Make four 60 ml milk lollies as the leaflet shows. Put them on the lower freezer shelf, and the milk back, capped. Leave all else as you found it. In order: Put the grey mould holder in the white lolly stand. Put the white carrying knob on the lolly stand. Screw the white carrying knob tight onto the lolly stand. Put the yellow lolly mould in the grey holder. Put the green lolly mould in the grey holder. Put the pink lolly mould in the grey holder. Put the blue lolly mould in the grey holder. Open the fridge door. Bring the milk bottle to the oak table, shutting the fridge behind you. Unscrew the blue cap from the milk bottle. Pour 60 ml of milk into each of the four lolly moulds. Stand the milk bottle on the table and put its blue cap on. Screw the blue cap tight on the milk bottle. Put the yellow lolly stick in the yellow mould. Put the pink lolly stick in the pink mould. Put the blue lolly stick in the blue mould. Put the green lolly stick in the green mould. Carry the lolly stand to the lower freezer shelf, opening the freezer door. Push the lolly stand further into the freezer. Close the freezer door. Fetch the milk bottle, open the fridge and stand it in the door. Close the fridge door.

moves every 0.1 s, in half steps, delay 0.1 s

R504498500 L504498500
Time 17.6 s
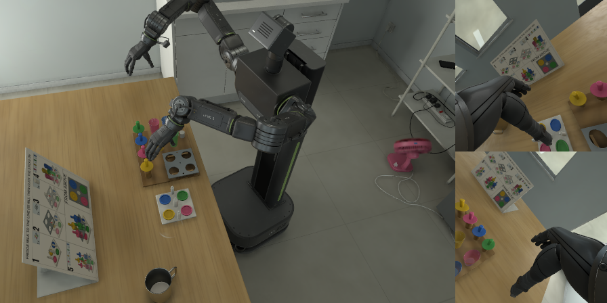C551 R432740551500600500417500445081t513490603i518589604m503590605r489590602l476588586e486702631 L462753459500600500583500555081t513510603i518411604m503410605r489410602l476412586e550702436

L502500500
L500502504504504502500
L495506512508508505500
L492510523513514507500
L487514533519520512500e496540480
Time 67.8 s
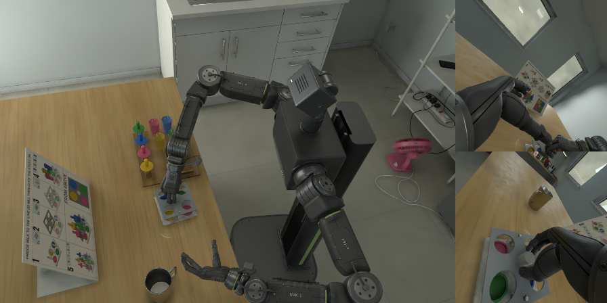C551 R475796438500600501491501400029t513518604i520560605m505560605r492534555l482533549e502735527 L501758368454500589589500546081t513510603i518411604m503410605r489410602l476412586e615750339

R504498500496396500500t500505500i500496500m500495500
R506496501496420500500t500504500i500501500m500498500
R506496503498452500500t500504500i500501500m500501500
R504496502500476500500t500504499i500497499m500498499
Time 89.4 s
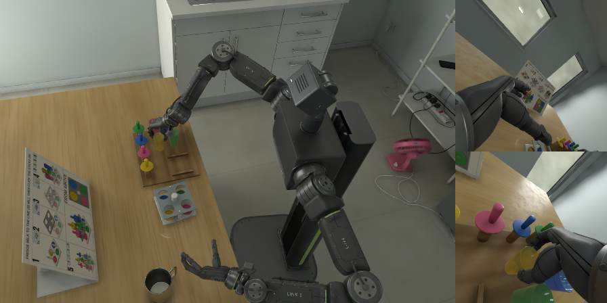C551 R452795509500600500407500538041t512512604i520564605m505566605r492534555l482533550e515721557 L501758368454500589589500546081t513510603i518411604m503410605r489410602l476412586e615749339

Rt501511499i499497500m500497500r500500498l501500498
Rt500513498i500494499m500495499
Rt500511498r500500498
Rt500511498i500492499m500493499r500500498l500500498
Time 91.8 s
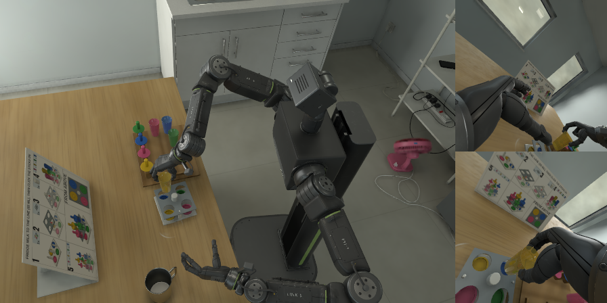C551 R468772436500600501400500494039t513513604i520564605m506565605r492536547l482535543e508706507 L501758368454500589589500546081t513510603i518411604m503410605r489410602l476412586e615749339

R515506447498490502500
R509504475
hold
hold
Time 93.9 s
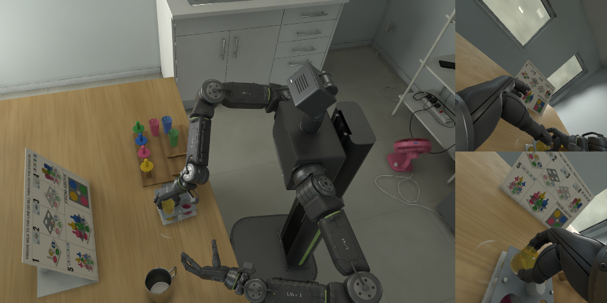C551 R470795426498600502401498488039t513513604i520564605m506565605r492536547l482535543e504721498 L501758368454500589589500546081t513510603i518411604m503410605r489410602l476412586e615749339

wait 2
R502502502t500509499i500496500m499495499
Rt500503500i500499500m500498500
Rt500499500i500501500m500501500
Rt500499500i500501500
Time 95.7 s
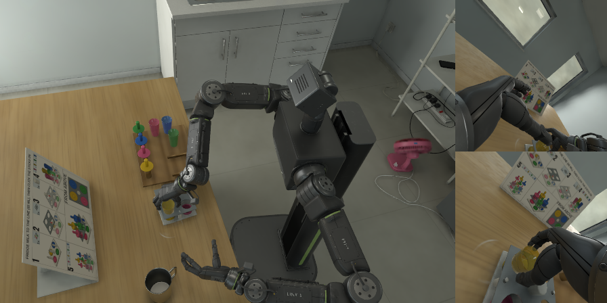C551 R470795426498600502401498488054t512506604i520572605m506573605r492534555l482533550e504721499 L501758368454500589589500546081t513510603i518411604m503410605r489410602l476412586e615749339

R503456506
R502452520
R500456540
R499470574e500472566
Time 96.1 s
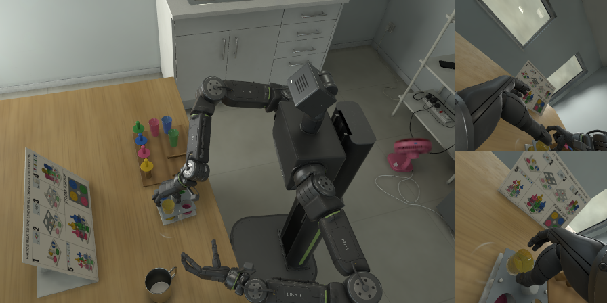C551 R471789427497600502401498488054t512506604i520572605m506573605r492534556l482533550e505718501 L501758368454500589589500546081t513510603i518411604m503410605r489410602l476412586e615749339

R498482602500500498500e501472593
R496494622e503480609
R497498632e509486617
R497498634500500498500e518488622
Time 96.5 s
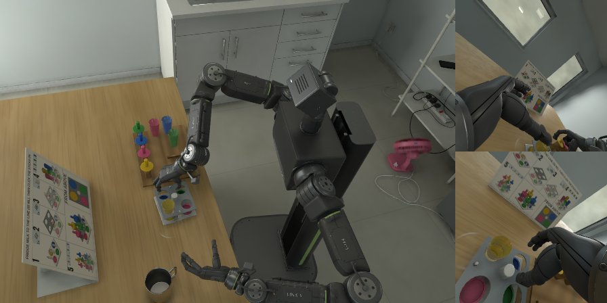C551 R470785445498600501401498487054t512506604i520572605m506573605r492534556l482533550e505713521 L501758368454500589589500546081t513510603i518411604m503410605r489410602l476412586e615749339

R497498634t500499500i499501500m500501500e526494621
R497500634500500498500e534500622
R497500636500500498500e542504621
R497500636e551506618
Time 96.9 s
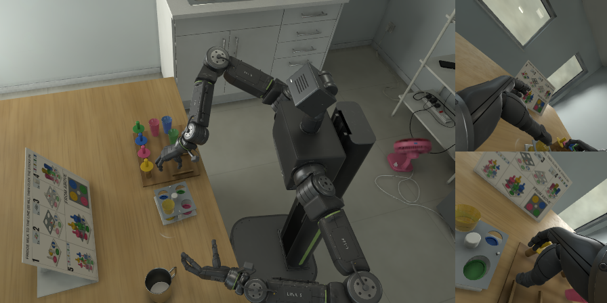C551 R469785465498600501401498487055t512506604i520573605m506573605r492534556l482533550e509712537 L501758368454500589589500546081t513510603i518411604m503410605r489410602l476412586e615750339

R497498634500500498500e557520616
R497498634e565540619
R497500634500500498500e571548612
R497500632500500498500
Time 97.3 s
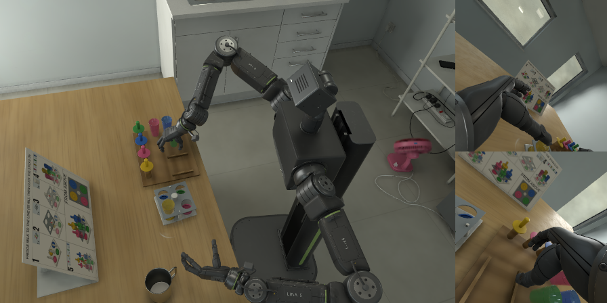C551 R468785489499600500401499487055t512505604i520573605m506573605r492534556l482533550e518716559 L501758368454500589589500546081t513510603i518411604m503410605r489410602l476412586e615749339

R498500624
R498498598e564542565
R499500570
R500500540
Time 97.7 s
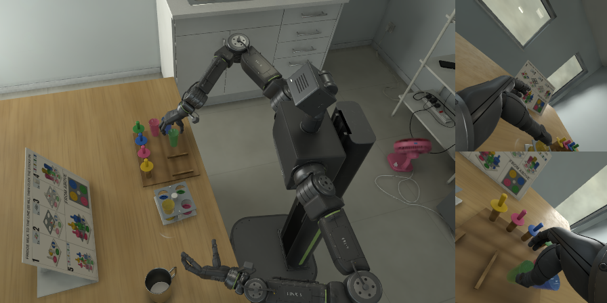C551 R467785512500600500401500487055t512505604i520573605m506573605r492534556l482533550e534725577 L501758368454500589589500546081t513510603i518411604m503410605r489410602l476412586e615750338

hold
hold
hold
R502506502
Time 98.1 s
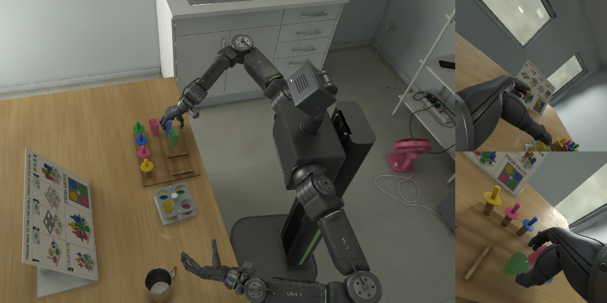C551 R467785515500600500401500487055t512505604i520573605m506573605r492534556l482533550e535726578 L501758368454500589589500546081t513510603i518411604m503410605r489410602l476412586e615750338

R502516502
R500530504
R500540504t500504500i500497500m500497500
R500544502t500506500i500495500m500495500
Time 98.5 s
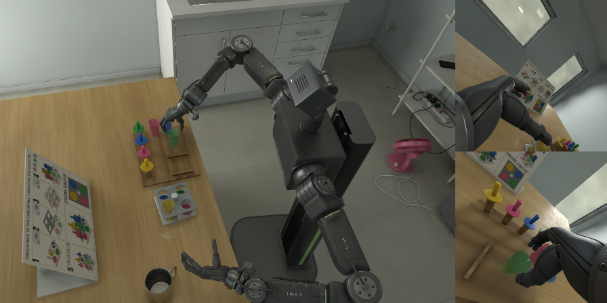C551 R466790516500600500401500487054t512506604i520573605m506573605r492534556l482533550e534728578 L501758368454500589589500546081t513510603i518411604m503410605r489410602l476412586e615750338

R502538502t500506500i500495500m500495500
R502526500t500505500i500495500m500495500
Rt500504500i500495500m500495500
Rt500504500i500495500m500495500
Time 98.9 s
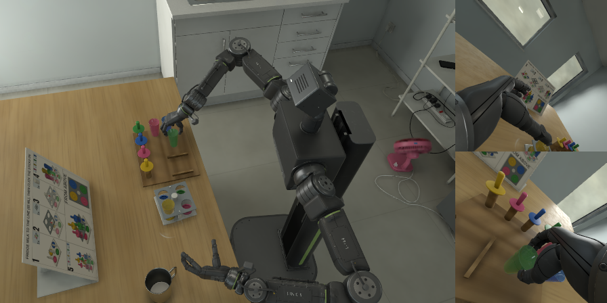C551 R466795516500600500401500487042t512512604i520567605m506567605r492534556l482533550e533729577 L501758368454500589589500546081t513510603i518411604m503410605r489410602l476412586e615750338

Rt500499500i501500500m500495500
Rt500501500i500499500m500499500
R502500502t501507500i500498500m500498500r500500499l500500499
Rt501512499i499495500m500497499r500500497l500500498
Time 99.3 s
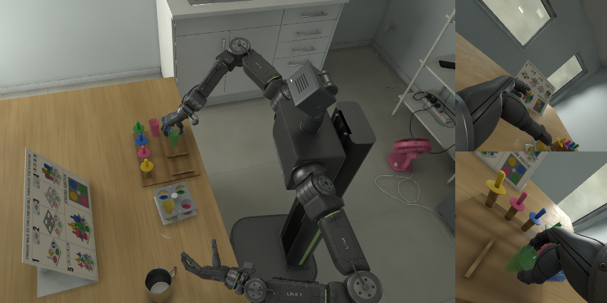C551 R466795516500600500401500487041t512511604i520565605m506564606r492534556l482533550e533729577 L501758368454500589589500546081t513510603i518411604m503410605r489410602l476412586e615750338

Rt501513498i499494499m500495498l501500498
Rl501500498
R502498500t501513498i500492499m500493498r500500498l501500498
R502486496r500500498l500500498
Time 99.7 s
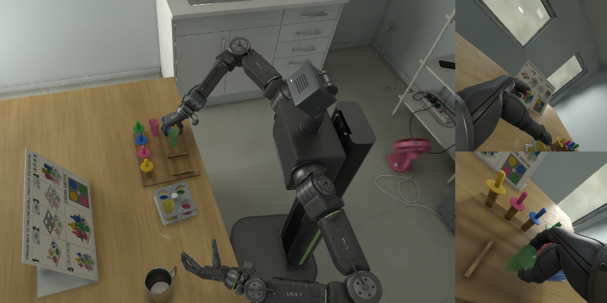C551 R466795516500600500401500487039t513513604i520565605m506564605r492534553l483533548e533730577 L501758368454500589589500546081t513510603i518411604m503410605r489410602l476412586e615750338

R505472490r500500498l500500498
R509454471
R513442447t500513498r500500498l500500498e478470480
R518442419e458460458
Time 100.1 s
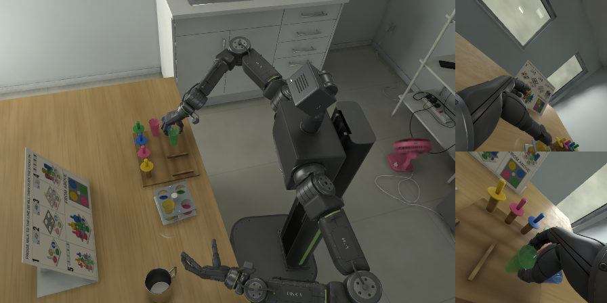C551 R467790513500600500401500487038t513513604i520565605m506564605r492534550l482533545e533728577 L501758368454500589589500546081t513510603i518411604m503410605r489410602l476412586e615750338

R520452397e443456442
R524464382t501513498r499501498l500501499e435462429
R526470376e432462415
R528472374e435464407
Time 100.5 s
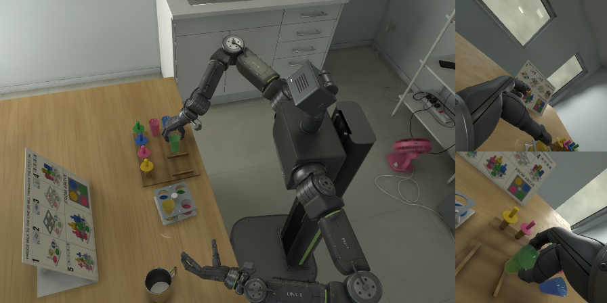C551 R470782495500600501401500487038t512513604i520564605m506564605r492534548l482534544e524721568 L501758368454500589589500546081t513510603i518411604m503410605r489410602l476412586e615749339

R528472374498500500500e440466400
R529472372e444468392
R529474372e457450381
R528474376e472438373
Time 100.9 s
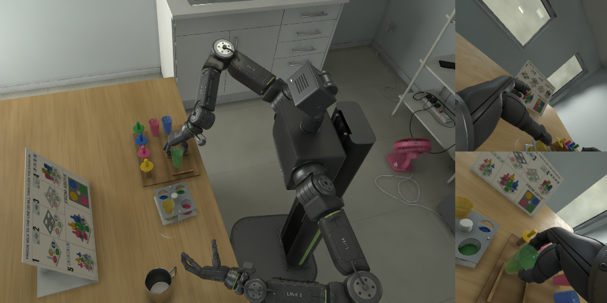C551 R475777472500600500401500488038t512513604i520564605m506564605r491535548l482534543e513715550 L501758368454500589589500546081t513510603i518411604m503410605r489410602l476412586e615749339

R525474384e486438376
R521480408e491460403
R516484435e495480433
R509490467
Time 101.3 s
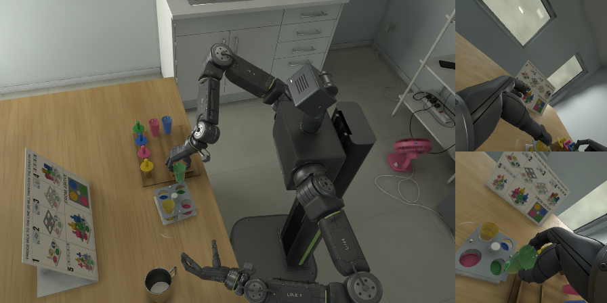C551 R479773452500600501401500488038t512513604i520564605m506564605r491535548l482534543e510705529 L501758368454499589589500546081t513510603i518411604m503410605r489410602l476412586e615750339

hold
hold
hold
R502500502t502513498i499493499m499494499r500501499l500501499
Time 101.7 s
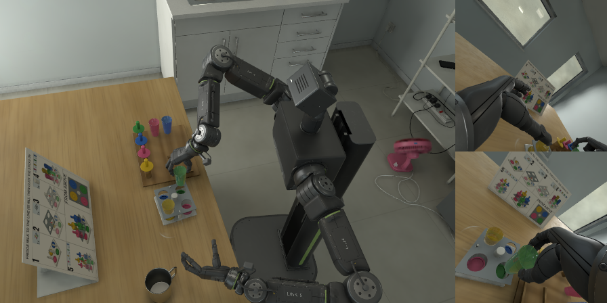C551 R480772449500600500401500487038t512513604i520564605m506564605r491535548l482534543e509704525 L501758368454500589589500546081t513510603i518411604m503410605r489410602l476412586e615749339

hold
hold
hold
R502500504
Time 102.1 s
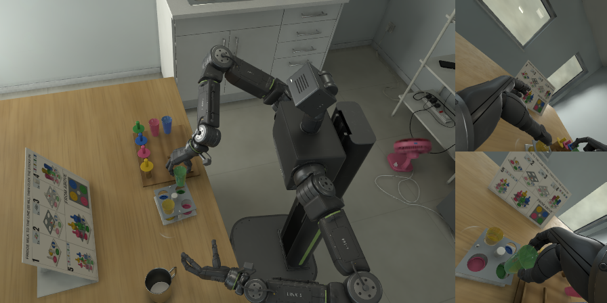C551 R480773449500600500401500487038t513513604i520565605m505564605r491535547l482535542e509704525 L501758368454500589589500546081t513510603i518411604m503410605r489410602l476412586e615749339

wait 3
R502506504
R502514504
R502528504
R502540504498500500500
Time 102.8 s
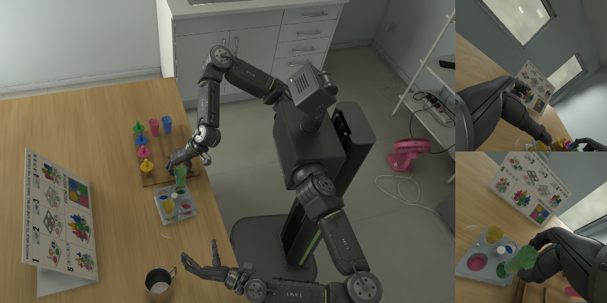C551 R480774450500600500401500487038t513513604i520565605m505563605r491535547l482535542e509705525 L501758368454500589589500546081t513510603i518411604m503410605r489410602l476412586e615749339

R502550504
R502556504
R504556504e487528489
R504556504e489526487
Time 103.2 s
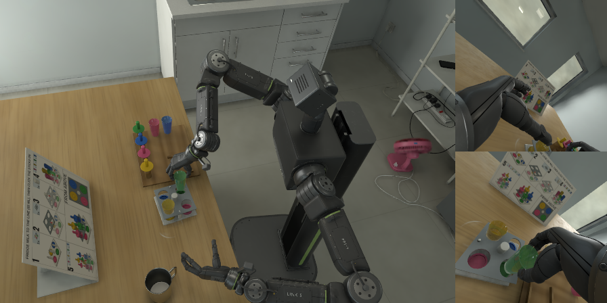C551 R480782450501600499401500487038t513513604i520565605m505563605r491535547l482535542e507710524 L501758368454500589589500546081t513510603i518411604m503410605r489410602l476412586e615749339

R504548502
R502540502
R502530502
R502524502t500513498m501495499r500501500
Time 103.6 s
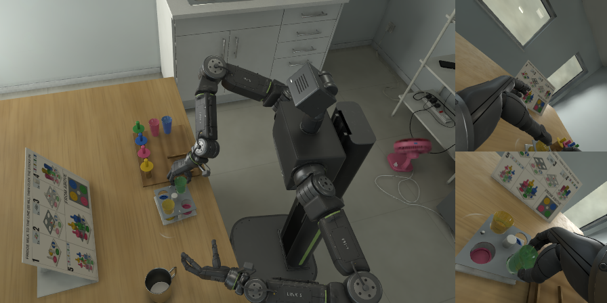C551 R480791450501600499401500487038t513513604i520565605m505563605r491535547l482535542e505714522 L501758368454500589589500546081t513510603i518411604m503410605r489410602l476412586e615750339

R502516502
R502510502
hold
hold
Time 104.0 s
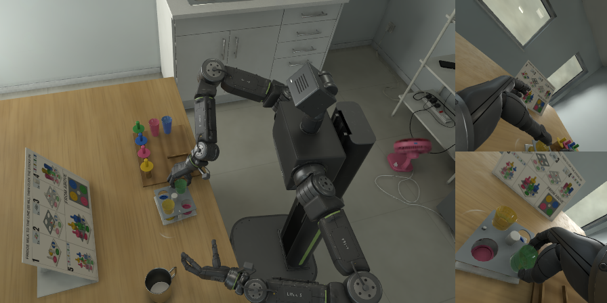C551 R480795450501600499401500487038t512513604i520565605m506564605r492536547l482535542e504716522 L501758368454500589589500546081t513510603i518411604m503410605r489410602l476412586e615750339

R502500502
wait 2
Rt500507499i499496499m500497499
Rt500500501i500500501m500499500
Rt500499500i500501500m500501500
Rt500499500i500502500m500502500
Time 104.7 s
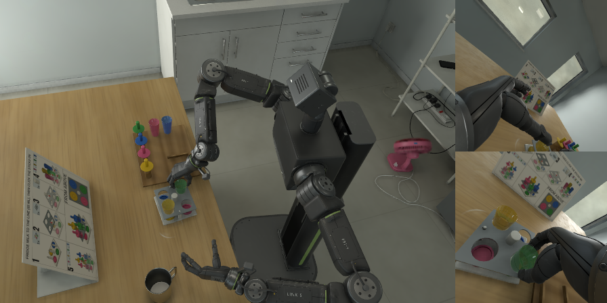C551 R480795450500600499401500487040t512512605i520565606m506564605r492536547l482535542e504717522 L501758368454500589589500546081t513510603i518411604m503410605r489410602l476412586e615750339

Rt500499500i500502500m500503500
Rt500498500i500503500m500503500
Rt500495500i500506500m500507500r500499503l500499503
hold
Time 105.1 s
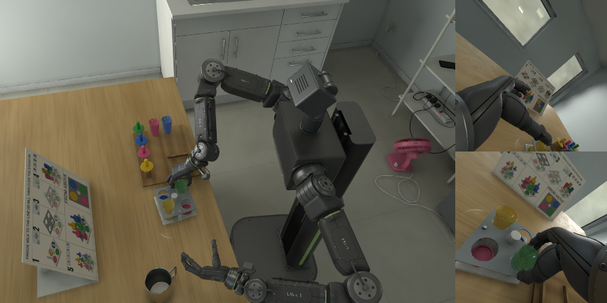C551 R480795450500600499401500487045t512510605i520568606m506568605r492536547l482535543e504717522 L501758368454500589589500546081t513510603i518411604m503410605r489410602l476412586e615750339

Rm499504500r500498506l501498505
Rr500500503l500500503
Rr500500503l500500503
Rt501500500r500500502
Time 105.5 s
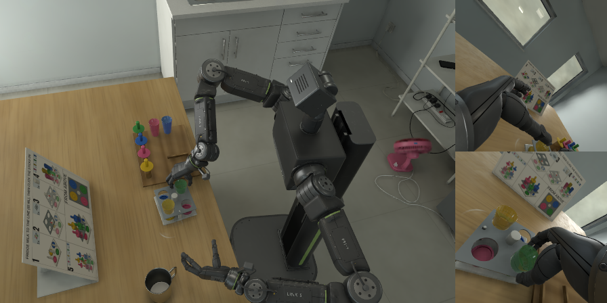C551 R480795450500600499401500487054t512506605i520573606m505573605r492535553l482534548e504717522 L501758368454500589589500546081t513510603i518411604m503410605r489410602l476412586e615750339

R502496502
R502492502r500500501
R502480502r500500501l501500501
R502464502
R499454510500498502500r500499501
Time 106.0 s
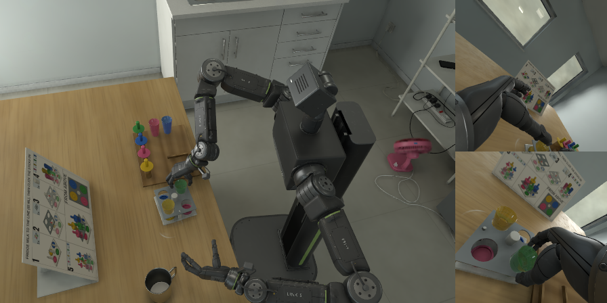C551 R480794450500600499401500487054t513506605i520573606m505573605r492534554l482533549e504716522 L501758368454500589589500546081t513510603i518411604m503410605r489410602l476412586e615750339

R494454523500492500500l500499501e515468534
R481462548500482500500
R468476577500472500500
R458488600500464500500
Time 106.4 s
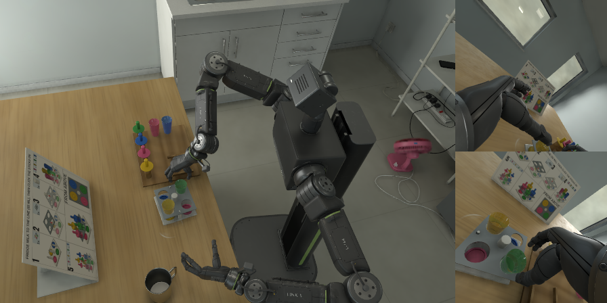C551 R478786453500600499401500483054t513506605i520573606m505573605r492534556l482533550e507711528 L501758368454499589589500546081t513510603i518411604m503410605r489410602l476412586e615749339

R453496614500458500500e542508621
R450498620500456502500e548522621
R450498622500456502500e553534616
R450496622500456502500t500499500e552546604
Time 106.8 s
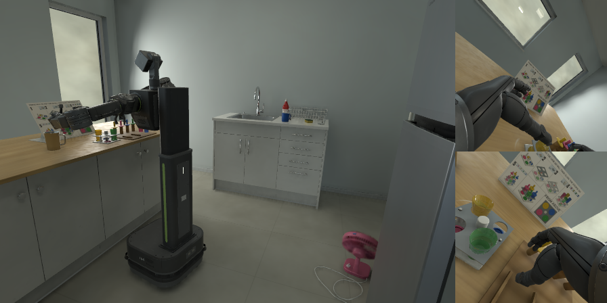C515 R303583739500600499403500525054t513506605i520573606m505573605r492534556l482533551e385510772 L263556638519500598598500481081t513510603i518411604m503410605r489410602l476412586e334547544

R535498628502454499500e593550538
R535500628502454499500e577546527
R535498628501454502500
R536498626501454502500i500501500m500501500
